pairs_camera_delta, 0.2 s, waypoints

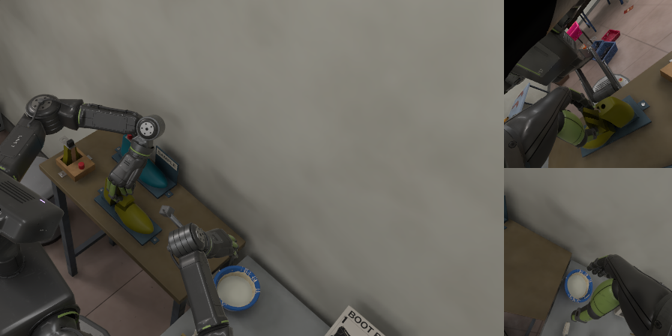R -109 225 1391, -19 61 77, 75 -41 51, 86, tips 15 -4 124, 21 97 126, 3 97 126, -12 98 122, -28 98 106. L -369 69 1566, -9 68 73, 63 -53 57, 29, tips 15 -24 124, 24 -69 126, 7 -67 125, -10 -43 56, -22 -41 51. Camera 1419, 17 -61 -77

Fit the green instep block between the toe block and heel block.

R: position x=+0 y=+0 z=+0 rotation rx=+0.0 ry=+0.0 rz=+0.0 grip=+1 thumb thumb_x=+0 thumb_y=+0 thumb_z=+0 index index_x=+0 index_y=+0 index_z=+0 middle middle_x=+0 middle_y=+0 middle_z=+0 ring ring_x=+0 ring_y=+0 ring_z=+0 little little_x=+0 little_y=+0 little_z=+0 | L: position x=+1 y=+1 z=+0 grip=-15 thumb thumb_x=+2 thumb_y=-19 thumb_z=-5 index index_x=-2 index_y=+11 index_z=-3 middle middle_x=+0 middle_y=+9 middle_z=-3 ring ring_x=+0 ring_y=+0 ring_z=+0 little little_x=+0 little_y=+0 little_z=+0
